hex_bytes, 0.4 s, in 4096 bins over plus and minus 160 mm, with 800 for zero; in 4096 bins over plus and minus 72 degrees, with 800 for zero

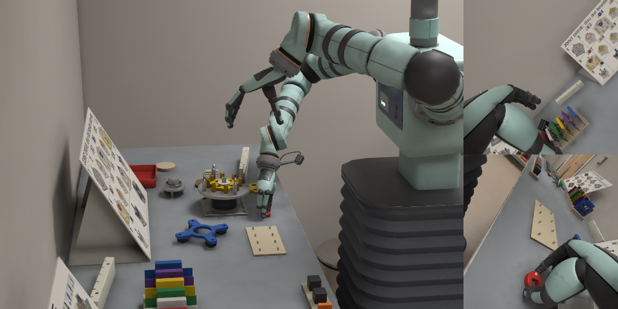R 95 847 1902, -1 100 0, -33 0 -94, 12, tips 13 22 105, 13 57 106, 6 36 62. L 48 455 1463, 0 100 0, 99 0 11, 81, tips 13 10 103, 18 -89 104, 3 -90 105. Base. Camera 859, 0 34 94, 100 0 0

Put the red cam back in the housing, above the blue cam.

8008027CC800800800FFF8008247EA80B7D67EC8008007D8800800800800800800000800800800800800800800800800800800800
